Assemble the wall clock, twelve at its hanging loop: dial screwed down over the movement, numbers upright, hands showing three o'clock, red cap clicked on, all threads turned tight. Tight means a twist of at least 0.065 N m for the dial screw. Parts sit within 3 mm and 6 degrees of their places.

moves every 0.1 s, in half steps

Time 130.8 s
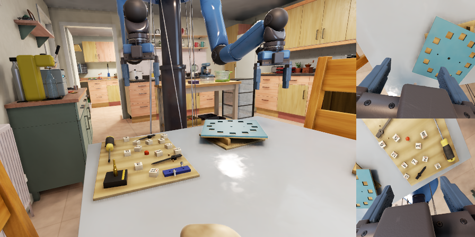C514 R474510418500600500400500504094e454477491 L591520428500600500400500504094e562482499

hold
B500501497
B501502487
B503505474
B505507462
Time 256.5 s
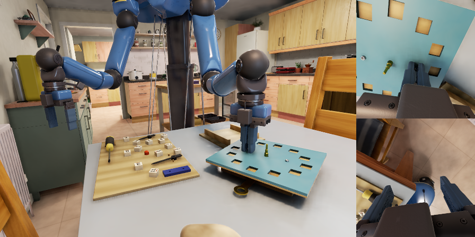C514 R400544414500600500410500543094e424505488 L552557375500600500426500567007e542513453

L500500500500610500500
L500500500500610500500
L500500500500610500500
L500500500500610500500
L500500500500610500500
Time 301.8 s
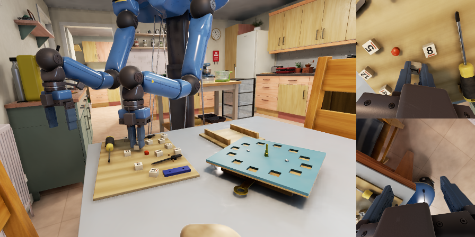C514 R400544414500600500410500543094e424505488 L467561405500600499403500525019e517515466

L504458497500514500500
L509456494500524500500
L520460488498532500500
L531466481498536500500
L538474478498536500500
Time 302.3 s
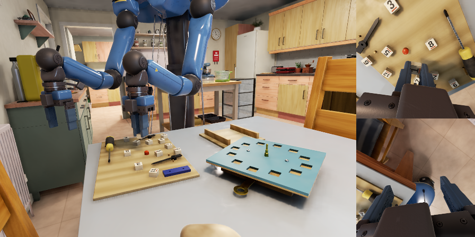C514 R400544414500600500410500543094e424505488 L472551402499600498412500547019e518515465

L543482473498536500500
L545492472498536500500
L545496470498536498500
L545500472498536498500
L545500472500536498500
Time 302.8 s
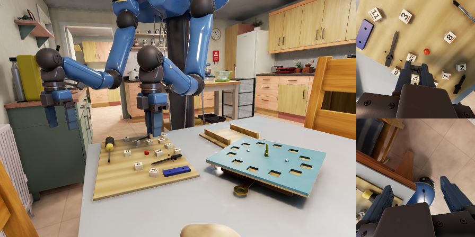C514 R400544414500600500410500543094e424505488 L485549394498600497435501576019e521515462

L547500472500536498500
L547500472500536498500
L545500472500536498500
L545498472500536498500
L547498472500536498500
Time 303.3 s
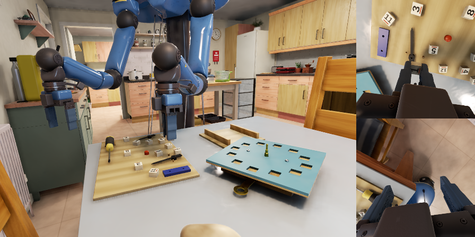C514 R400544414500600500410500543094e424505488 L498548386499600498465501594019e525514459

L547500472500536498500
L545500472502536498500
L545500472502536498500
L545498472500536500500
L545500472500536500500
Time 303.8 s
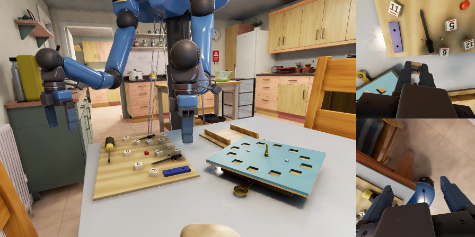C514 R400544414500600500410500543094e424505488 L510549378499600499499501600019e528513453

L547498472500536498500
L547498472500536498500
L545500472500536500500
L545500472500536500500
L545500472500536500500
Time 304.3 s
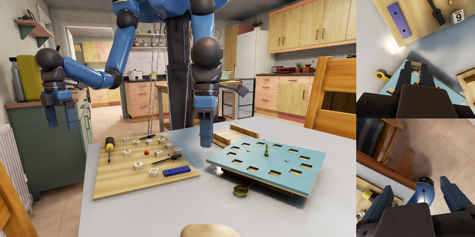C514 R400544414500600500410500543094e424505488 L523549370499600500533500595019e532510448

L547498472500536500500
L547500472500536500500
L545502472498536498500
L544504475498534498500
L542506475500532500500
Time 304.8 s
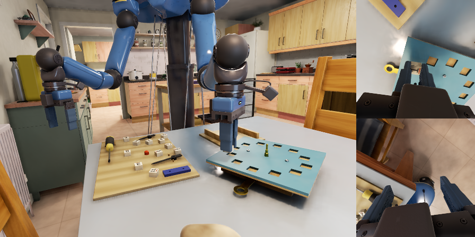C514 R400544414500600500410500543094e424505488 L535549363500600500559500580019e536507441

L531510481500526500500
L518514490500518500500
L507508496500510500500
hold
hold
hold
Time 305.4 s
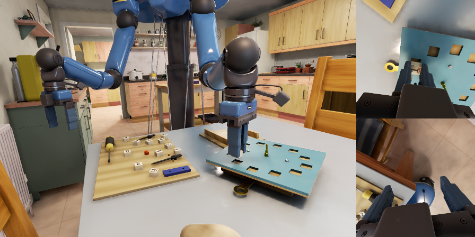C514 R400544414500600500410500543094e424505488 L539551360499600500571500571019e538505439

L500510500500498500500
L502520498
L502520500500498500500
L500514500
L500514500
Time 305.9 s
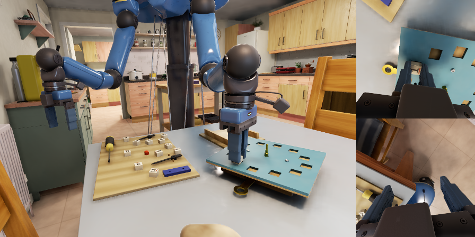C514 R400544414500600500410500543094e424505488 L539556360499600501570500572019e538505439

L500514500
L500512500
hold
hold
hold
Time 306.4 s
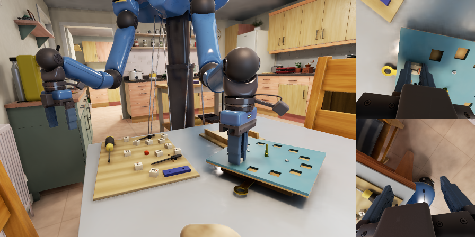C514 R400544415500600500410500543094e424505488 L539557360499600500570500572019e538505439

L500512500
L500516500
hold
hold
hold
